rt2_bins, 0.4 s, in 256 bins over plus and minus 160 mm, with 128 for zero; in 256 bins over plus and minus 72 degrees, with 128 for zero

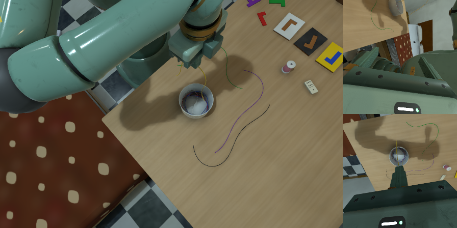R 356 -375 258, -1 0 -100, 47 88 0, 0. L 371 34 191, -37 -82 -43, -61 -14 78, 110. Camera 387 -608 666, -13 23 -96, 97 23 -8

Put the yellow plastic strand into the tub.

0 160 106 110 128 128 129 255 128 128 128 128 128 128 0
